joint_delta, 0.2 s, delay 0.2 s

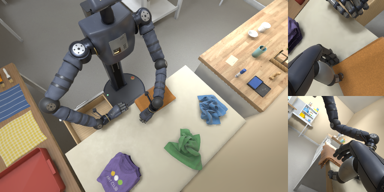R joints 70 65 -122 95 9 58 37, 360 -191 837, 0 71 -71, 0 71 71, 40, tips 15 19 124, 21 74 126, 4 74 125, -12 75 121, -27 77 110. L joints 49 -2 -54 66 57 -79 -46, 518 -98 819, 1 16 -99, 9 98 16, 33, tips 15 -23 124, 21 -71 126, 4 -71 125, -13 -71 121, -28 -73 109. Torso joints 702. Base. Camera 702 -290 1839, -29 26 -92, 63 77 2

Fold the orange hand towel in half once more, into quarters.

R500499500499500501501500t500500500i500500500m500500500r500500500l500500500 L497499499490499507492499t500500499i500500500m501500501r500499500l500500500 B500500500
